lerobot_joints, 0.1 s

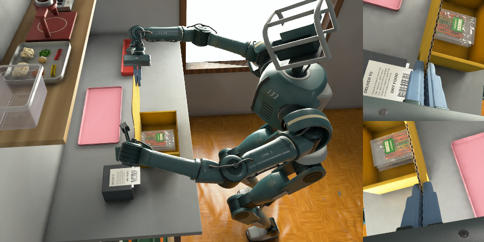R joints 93 33 -75 50 -64 88 -65, 617 -184 205, 5 62 -78, 100 -8 0, 2. L joints 93 27 -75 41 -64 92 -71, 626 175 200, 1 -61 -79, -100 -2 0, 3. Torso joints 306. Base. Camera 530 865 1117, -6 -67 -74, -100 9 0
{"right_j1.pos": 92.6, "right_j2.pos": 32.5, "right_j3.pos": -74.8, "right_j4.pos": 50.4, "right_j5.pos": -63.8, "right_j6.pos": 88.1, "right_j7.pos": -64.8, "right_grip.pos": 2, "left_j1.pos": 93.0, "left_j2.pos": 27.0, "left_j3.pos": -75.0, "left_j4.pos": 41.4, "left_j5.pos": -64.1, "left_j6.pos": 91.5, "left_j7.pos": -70.7, "left_grip.pos": 2, "t1.pos": 305.8, "forward.pos": 0.0, "left.pos": 0.0, "turn_left.pos": 0.0}

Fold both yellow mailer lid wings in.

{"right_j1.pos": 92.3, "right_j2.pos": 33.9, "right_j3.pos": -74.9, "right_j4.pos": 53.2, "right_j5.pos": -64.0, "right_j6.pos": 86.7, "right_j7.pos": -62.3, "right_grip.pos": 0, "left_j1.pos": 92.7, "left_j2.pos": 28.7, "left_j3.pos": -74.9, "left_j4.pos": 44.9, "left_j5.pos": -64.2, "left_j6.pos": 89.8, "left_j7.pos": -67.8, "left_grip.pos": 0, "t1.pos": 305.8, "forward.pos": 0.1, "left.pos": -0.2, "turn_left.pos": 0.0}
